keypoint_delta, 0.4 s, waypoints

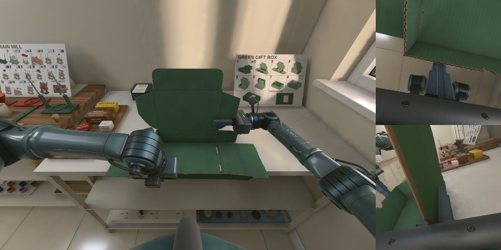R 112 356 462, -100 2 1, 1 7 100, 2. L -82 406 245, 1 95 30, 100 -1 -1, 0. Base. Head 0 39. Camera 478, 0 63 78, 100 0 0

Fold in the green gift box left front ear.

R499503500501506502501506493 L491497498504501498504501498 B500500500 E500500
